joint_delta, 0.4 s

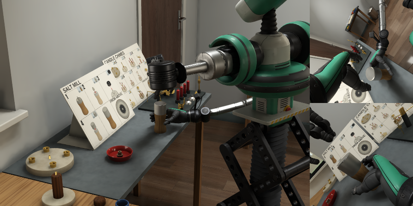R joints 28 5 -69 73 81 12 29, 424 246 63, 1 99 -13, 100 -1 1, 90, tips 15 -6 124, 21 99 125, 4 100 126, -12 100 121, -28 99 105. L joints 88 92 -93 129 101 -41 -54, 403 238 199, 34 3 -94, -23 97 -5, 86, tips 15 4 124, 24 -97 126, 6 -97 125, -10 -41 65, -21 -39 59. Torso joints 292. Base. Camera -1098 1409 899, 75 -56 -37, -60 -80 0

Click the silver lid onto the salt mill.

R438597580636593433380500t500500500i500500500m500500500r500500500l500500500 L578558502572515434541499t500500500i500500500m500500500r500501501l500500500 B500500500
